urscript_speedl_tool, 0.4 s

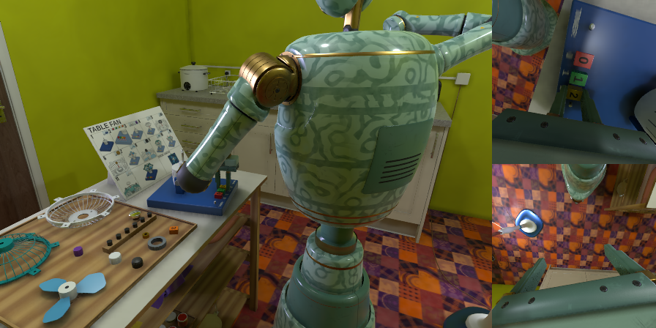R 530 172 1193, -1 100 0, -99 -1 13, 110. L -83 521 1038, 0 100 1, -98 0 21, 26. Base. Camera 573, 0 38 92, 100 0 0

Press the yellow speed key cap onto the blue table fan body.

speedl(in_tool([-0.001, 0.001, 0.000, 0.00, 0.00, 0.00]), a=5) # right
rq_move(0) # right
speedl(in_tool([-0.002, 0.000, -0.036, 0.00, 0.00, 0.00]), a=5) # left
rq_move(255) # left
set_base([0.000, 0.000, 0.000])
